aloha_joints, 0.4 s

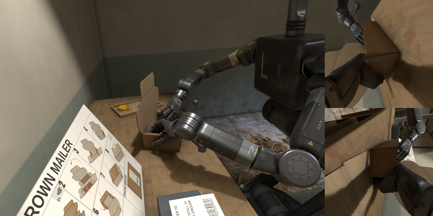R joints 53 54 -68 110 52 -29 -45, 522 -149 822, 73 -1 -69, 2 100 1, 0, tips 20 46 122, 20 57 126, 5 54 125, -12 50 122, -28 50 109. L joints 42 27 -37 91 71 -53 -95, 579 61 840, 74 -22 -63, 27 96 -2, 20, tips 15 -33 123, 19 -70 125, 4 -66 125, -12 -63 121, -28 -64 109. Torso joints 249. Base. Camera 595 757 1277, -7 -92 -39, -99 10 -6
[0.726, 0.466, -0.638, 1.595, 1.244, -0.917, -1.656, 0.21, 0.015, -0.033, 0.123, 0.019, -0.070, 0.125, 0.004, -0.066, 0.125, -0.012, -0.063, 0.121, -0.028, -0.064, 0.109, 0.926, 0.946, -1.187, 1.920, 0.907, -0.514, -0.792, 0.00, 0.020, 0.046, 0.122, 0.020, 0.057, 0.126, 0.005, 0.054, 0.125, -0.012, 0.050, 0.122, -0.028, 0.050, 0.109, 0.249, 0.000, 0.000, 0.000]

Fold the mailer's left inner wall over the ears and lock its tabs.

[0.697, 0.464, -0.640, 1.567, 1.228, -0.874, -1.703, 0.06, 0.016, -0.041, 0.121, 0.020, -0.061, 0.123, 0.004, -0.063, 0.124, -0.012, -0.063, 0.121, -0.028, -0.064, 0.109, 0.878, 0.938, -1.178, 1.907, 0.819, -0.485, -0.766, 0.00, 0.021, 0.074, 0.106, 0.020, 0.034, 0.116, 0.004, 0.044, 0.121, -0.012, 0.045, 0.120, -0.027, 0.050, 0.108, 0.248, 0.000, 0.000, 0.000]
